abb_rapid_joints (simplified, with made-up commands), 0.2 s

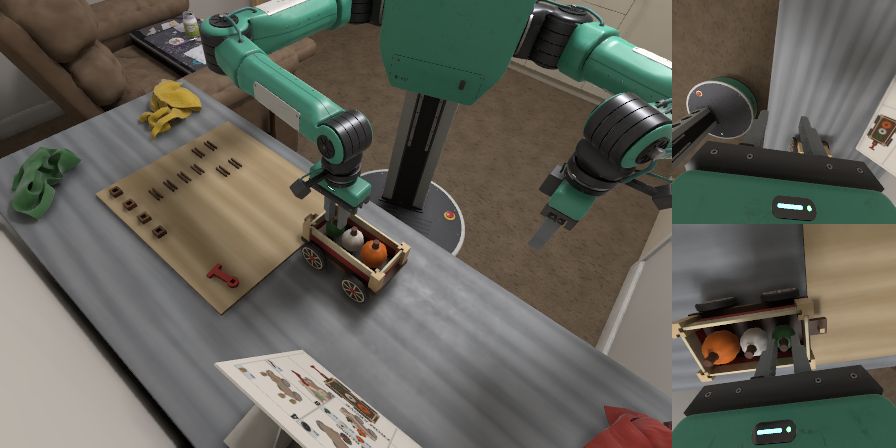R joints 89 27 -88 89 -90 91 -98, 629 -91 109, 0 0 -100, -33 -94 0, 21. L joints 96 46 -80 93 95 -103 -63, 620 265 230, 1 -2 -100, 93 -37 1, 46. Torso joints 555. Camera 1125 46 724, -61 -17 -78, -34 94 6
T_ROB_R: MoveAbsJ [89.5,26.5,-88.5,89.0,-90.5,91.3,-98.0], v10, fine, tool0;
T_ROB_R: g_MoveTo 21.2;
T_ROB_L: MoveAbsJ [95.9,45.9,-79.8,93.4,95.4,-102.9,-63.1], v10, fine, tool0;
T_ROB_L: g_MoveTo 45.6;
Set_torso [555.0];

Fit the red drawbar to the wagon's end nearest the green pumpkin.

T_ROB_R: MoveAbsJ [90.9,26.5,-87.6,88.9,-89.2,92.9,-97.6], v30, fine, tool0;
T_ROB_L: MoveAbsJ [95.9,46.0,-79.8,93.5,95.4,-102.9,-63.1], v10, fine, tool0;
